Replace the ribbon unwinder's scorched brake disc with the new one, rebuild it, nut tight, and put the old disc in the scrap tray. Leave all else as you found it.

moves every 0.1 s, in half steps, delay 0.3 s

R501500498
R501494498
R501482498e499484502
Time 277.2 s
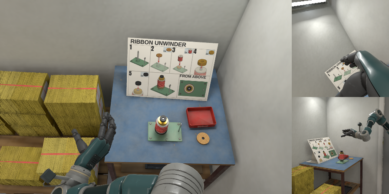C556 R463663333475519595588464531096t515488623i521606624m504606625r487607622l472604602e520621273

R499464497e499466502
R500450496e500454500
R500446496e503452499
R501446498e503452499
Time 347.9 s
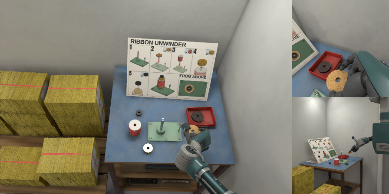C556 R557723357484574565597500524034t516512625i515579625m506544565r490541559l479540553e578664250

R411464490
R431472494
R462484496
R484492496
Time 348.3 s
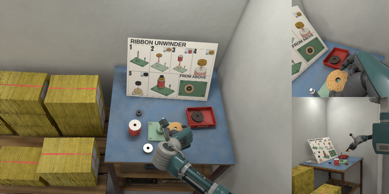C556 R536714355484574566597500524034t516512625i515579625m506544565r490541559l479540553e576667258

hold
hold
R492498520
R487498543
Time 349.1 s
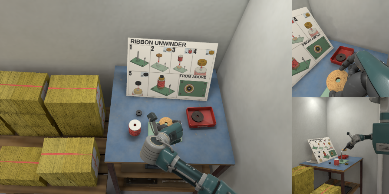C556 R528711360484574565597500524034t516512625i515579625m506544565r490541559l479540553e573672268

R496522503e499502502
R498520499
R498510499
R496504498
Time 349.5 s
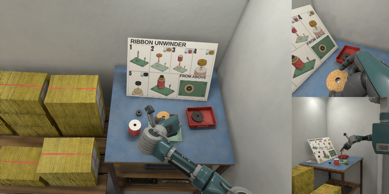C556 R527714367484574566597500524034t516512625i515579625m506544565r490541559l479540553e570676274

hold
hold
R499508497
R499518497
R499536497
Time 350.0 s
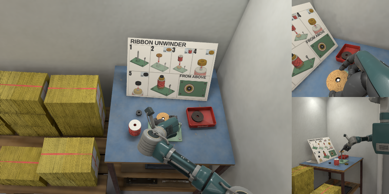C556 R526717367484573566597500524034t516512625i515579625m506544565r490541559l479540553e570676275

R498548499
R498562499
R496566498
R496564498
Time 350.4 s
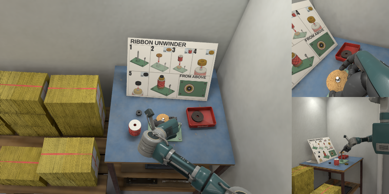C556 R527720367484573566597500524034t516512625i515579625m506544565r490541559l479540553e570677275

R498556499e493516505
R499542497
R498524499
R499512497
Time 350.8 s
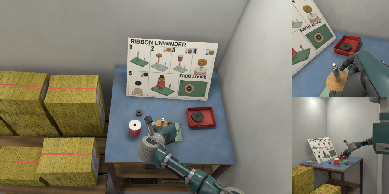C556 R526734367484573566597500524034t516512625i515579625m506544565r490541559l479540553e568683275

hold
hold
R498500499
Rt500506500i500496500
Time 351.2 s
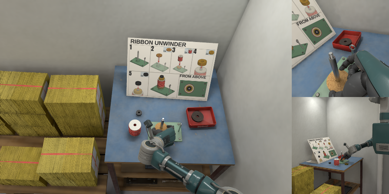C556 R527740367483573566597500524034t516512625i515579625m506544565r490541559l479540553e567684276

Rt500502500i500499500
Rt500499500i500501500
Rt500499500i500501500
Rt500498500i500502500
Rt500497500i500502500
R497496496t500494500i500506500m500500501r500500501l500500501
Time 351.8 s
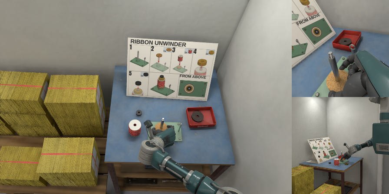C556 R527740367483573566597500524036t517511625i515580625m506544565r490541559l479540553e567684276

R500490491t499495500i500507500m500500505r500498503l500499502
R500482482m500500506r500498503l501498503
R498468465500498500500t499499500m500500506r500498503l501498503
R487458451500496500500m500500504r500500502l500500502
